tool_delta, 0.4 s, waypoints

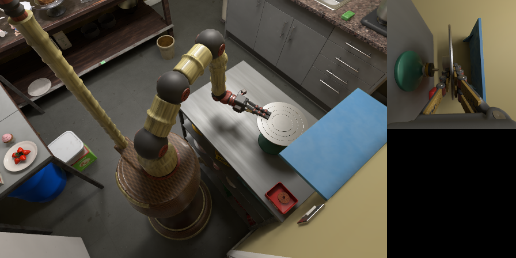R 321 977 594, 85 1 -53, 1 -100 -1, 7. Base. Camera 1146, -5 88 47, 100 6 0

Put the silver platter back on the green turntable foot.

R471492509496498500493 B500500500
